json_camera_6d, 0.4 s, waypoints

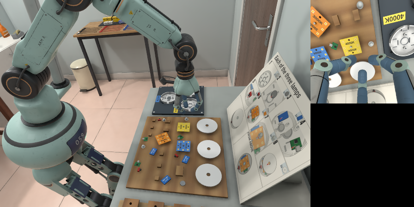R 126 19 803, 13 78 61, 80 -45 40, 26, tips 0 -21 146, 18 11 146, -18 11 146. Base. Camera 617, -14 -78 -61
{"arm": {"position": [0.126, 0.019, 0.803], "rotation": [-0.589, -0.435, 0.681, 0.797, -0.452, 0.401], "gripper": 0.026, "thumb": [0.000, -0.021, 0.146], "index": [0.018, 0.011, 0.146], "middle": [-0.018, 0.011, 0.146]}, "base": [0.000, 0.000, 0.000]}

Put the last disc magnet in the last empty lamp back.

{"arm": {"position": [0.103, 0.097, 0.716], "rotation": [-0.213, -0.579, 0.787, 0.968, -0.234, 0.091], "gripper": 0.026, "thumb": [0.000, -0.021, 0.147], "index": [0.018, 0.011, 0.147], "middle": [-0.019, 0.011, 0.146]}, "base": [0.000, 0.000, 0.000]}
